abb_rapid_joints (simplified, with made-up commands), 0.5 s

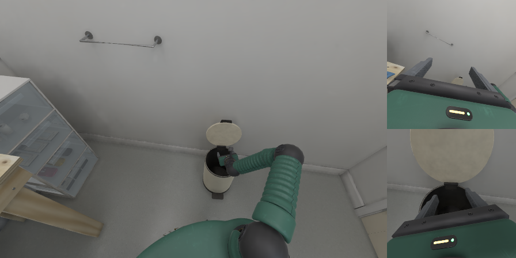R joints 61 89 30 100 -4 -48 125, 536 -470 450, 68 -35 -64, -30 -94 18, 80. L joints 101 5 28 109 73 112 78, 346 362 1114, 73 -68 -7, -65 -72 25, 110. Torso joints 412. Base. Head -25 50. Camera 101 -33 1395, 58 -27 -77, -42 -91 0
T_ROB_R: MoveAbsJ [61.5,88.6,30.0,99.6,-3.9,-47.7,125.0], v10, fine, tool0;
T_ROB_R: g_MoveTo 79.7;
T_ROB_L: MoveAbsJ [101.3,4.5,28.1,108.6,73.3,111.8,78.3], v10, fine, tool0;
T_ROB_L: g_MoveTo 110.0;
Set_torso [411.9];
Set_base [0.0,0.0,0.0];
Set_head [-25.0,50.0];

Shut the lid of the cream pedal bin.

T_ROB_R: MoveAbsJ [54.3,70.9,24.8,105.4,3.4,-37.2,111.7], v150, fine, tool0;
T_ROB_L: MoveAbsJ [101.3,4.6,28.1,108.5,73.3,111.8,78.3], v10, fine, tool0;
